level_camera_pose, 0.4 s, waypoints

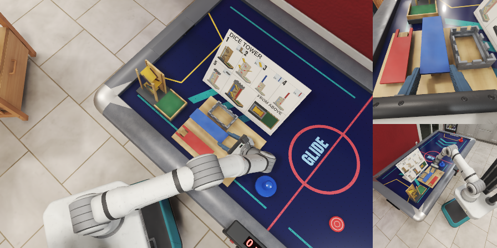R 173 1291 346, -60 57 56, 68 0 73, 55. Base. Camera 2103, 0 95 31, 100 0 0
R543823336440557556568500573055 B500500500

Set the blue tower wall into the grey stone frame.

R542803338441559555568500573044
